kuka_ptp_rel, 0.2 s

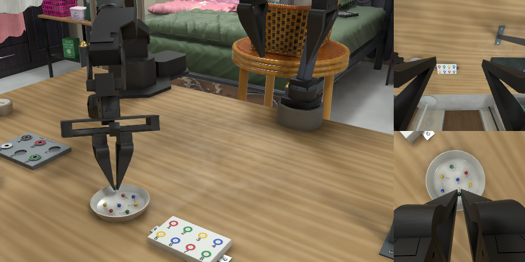R joints 42 34 79 2 47 163, 474 -84 34, 24 26 -94, 84 -53 7, 4. L joints 52 20 58 -1 104 55, 336 122 250, -1 3 -100, -5 100 3, 66. Camera 876 400 408, -71 -56 -42, -62 78 0

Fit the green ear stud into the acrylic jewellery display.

R: PTP_REL {A1 -0.08, A2 0.02, A3 -2.12, A4 2.62, A5 0.90, A6 -12.30}
R: GRIP(0.0)
